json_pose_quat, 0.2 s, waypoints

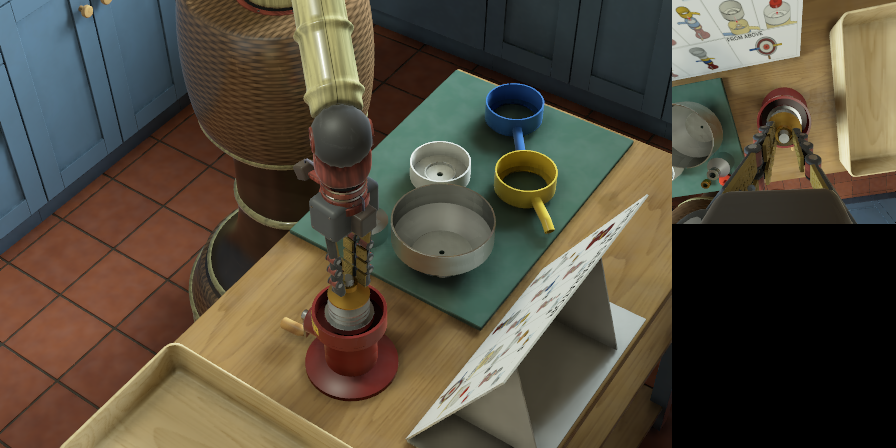R 630 -435 210, -1 1 -100, 1 -100 -1, 26. Camera 1427 -1200 1444, -51 48 -71, 71 70 -4
{"arm": {"position": [0.630, -0.435, 0.210], "rotation": [0.003, -1.000, -0.003, 0.005], "gripper": 0.026}}

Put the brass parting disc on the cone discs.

{"arm": {"position": [0.629, -0.434, 0.200], "rotation": [0.000, -1.000, 0.000, 0.001], "gripper": 0.022}}
